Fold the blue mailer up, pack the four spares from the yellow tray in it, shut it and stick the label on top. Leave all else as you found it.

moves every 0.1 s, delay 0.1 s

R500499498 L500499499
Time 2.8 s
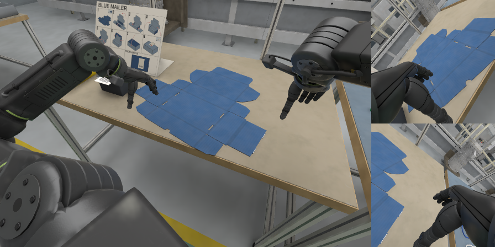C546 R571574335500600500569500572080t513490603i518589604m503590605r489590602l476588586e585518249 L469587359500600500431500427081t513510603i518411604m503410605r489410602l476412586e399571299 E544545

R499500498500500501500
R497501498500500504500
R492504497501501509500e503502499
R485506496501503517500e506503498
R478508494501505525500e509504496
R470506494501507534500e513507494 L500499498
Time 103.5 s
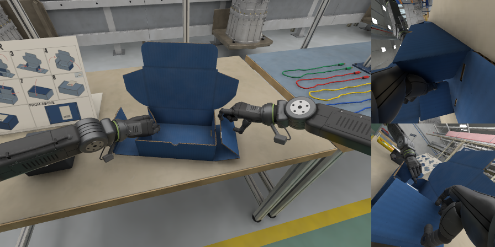C545 R536603348454587520421450536027t512512590i513568591m505536562r492534555l482533550e619564275 L473611353516558580402515509000t515449600i513440605m505461555r491464547l482465542e388573275 E500545

Lt501491495i502516495
hold
hold
R499499499
R498499498
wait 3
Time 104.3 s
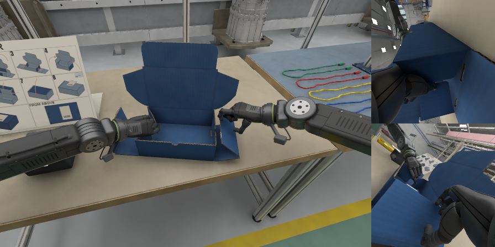C545 R536603348454587520421450536028t512511590i513568591m505536562r492534555l482533550e619563275 L473611353516558580402515509000t515449600i513440605m505461555r491464547l482465542e388573275 E500545

hold
R507496499501501500500t501495504i499506505
R515493499502501501500t500490509i500514511
R529494498502501502500t500491509i500513510
R541498497502500503500i501508506
R552501496501502503500i500499501
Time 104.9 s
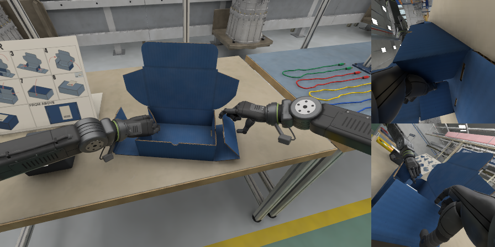C545 R539602348454586522422449536043t513503598i512581601m505536562r492534555l482533550e621564273 L473611353516558580402515509000t515449600i513440605m505461555r491464547l482465542e388573275 E500545

R558503494501503503500t500498501i500497499
R561502491502504505500i500497499e515508463
R558500488503504506500t500499501e513509464
R543499489503503505500i500499500e509508473
hold
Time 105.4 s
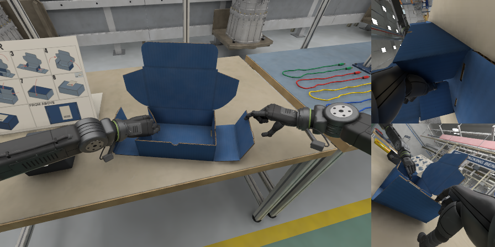C545 R560602346450583526426444537045t513500601i513579602m505536562r492534555l482533550e626567260 L473611353516558580402515509000t515449600i513440605m505461555r491464547l482465542e388573275 E500545

hold
R502499499
hold
hold
hold
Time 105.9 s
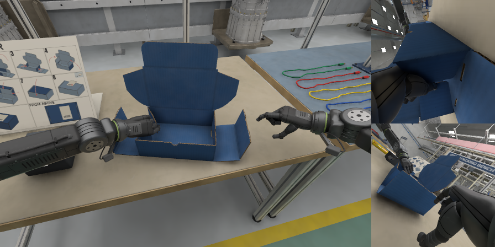C545 R567602344448581528428441537044t513500601i513579602m505536562r492534555l482533550e628568256 L473611353516558580402515509000t515449600i513440605m505461555r491464547l482465542e388573275 E500545

L496506499502502500500
L495506498502504499500
L497506495502507499500e500459512
Re500500502 L490506497e504441516
L486505499e505447513
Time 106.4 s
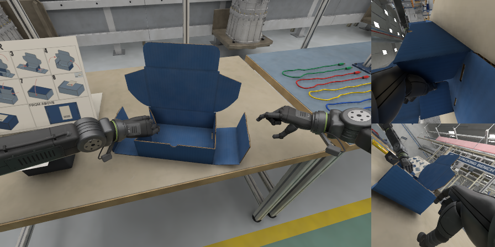C545 R567602344448581528428441537044t513500601i513579602m505536562r492534555l482533550e628568256 L473611352520558579402516513000t515449600i513440605m505461555r491464547l482465542e387568276 E500545

L485505502e504467508
Lt501490495i502515496m501501498e502486503
Le502495502
Le501501502
Le501502501
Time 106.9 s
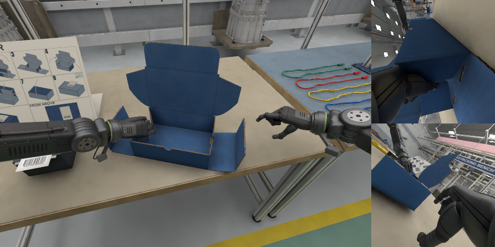C545 R567602344448581528428441537044t513500601i513579602m505536562r492534555l482533550e627568256 L470611352522558579402516515000t514448600i513439605m505461554r491464547l482465542e388554279 E500545

Le500504501
Re500500501 L496507502502500500500e501503502
Le501504502
hold
hold
hold
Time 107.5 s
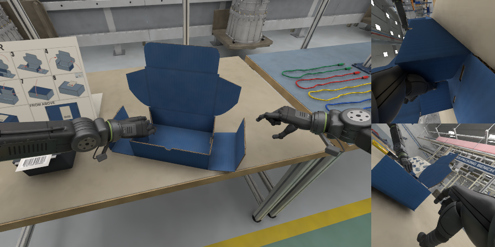C545 R567602344448581528428441537044t513500601i513579602m505536562r492534555l482533550e627567256 L470611352521558578402516515000t514448600i513439605m505461554r491464547l482465542e388554279 E500545

Re500504499
Re499509499 Le502503501
R498500500e498516498
Re497520497
Re496523496
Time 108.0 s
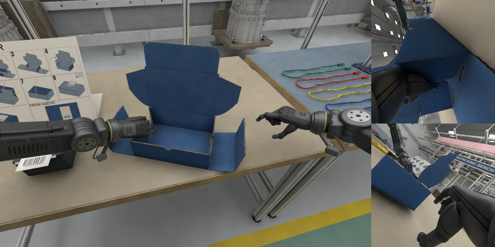C545 R566602344448581528428441537044t513500601i513579602m505536562r492534555l482533550e627569256 L470611352521558578402516515000t514448600i513439605m505461554r491464547l482465542e388554279 E500545

Re495526496
Re493529496
Re491532497
Re488536497
Re485539498
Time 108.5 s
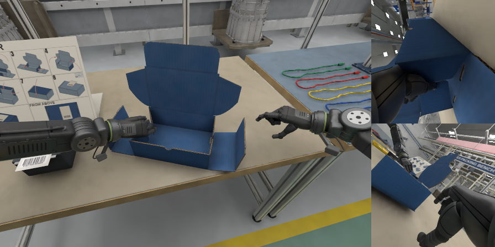C545 R566602344448581528428441537044t513500601i513579602m505536562r492534555l482533550e625579255 L470611352521558578402516515000t514448600i513439605m505461554r491464547l482465542e388554279 E500545

Re485535499
hold
hold
hold
hold
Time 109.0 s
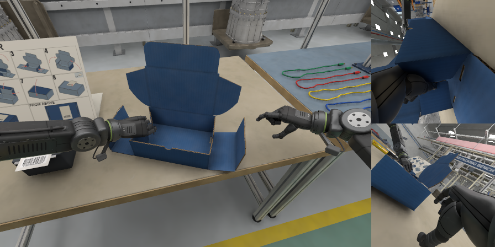C545 R567602344448581528428441537044t513500601i513579602m505536562r492534555l482533550e621590254 L470610352521558578402516515000t514448600i513439605m505461554r491464547l482465542e388554279 E500545

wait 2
Rt500499501i500501501m500500503
Rt500496502i502505502m499503517r500497508l500499503
Rt500493502i503507502m498521535r499504529l501499519
Rt500491501i504505502m498542538r497530545l498516537
Rt500494500i503505500m499548524r498554536l494546535
